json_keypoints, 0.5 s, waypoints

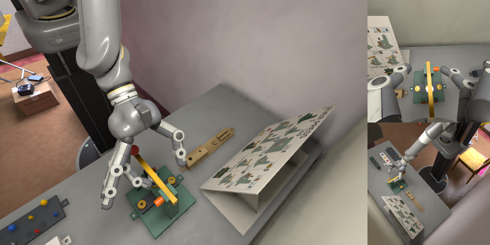R 667 -1 252, 71 -3 -71, -4 -100 0, 71, tips 0 -55 176, 30 125 157, 0 39 177, -30 125 157. Camera 860 -83 667, -51 39 -76, 61 79 0
{"arm": {"points": [582.0, 2.8, 337.2, 668.6, 44.5, 252.3, 664.9, -46.2, 252.4], "thumb": [0.0, -54.8, 175.7], "index": [30.3, 124.6, 156.8], "middle": [0.0, 39.3, 176.6], "ring": [-30.3, 124.6, 156.8]}}

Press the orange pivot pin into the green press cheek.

{"arm": {"points": [569.9, 7.5, 371.2, 656.7, 55.4, 286.0, 652.3, -48.0, 286.2], "thumb": [0.0, -54.9, 175.6], "index": [30.3, 124.2, 157.3], "middle": [0.0, 51.4, 177.8], "ring": [-30.3, 124.6, 156.7]}}
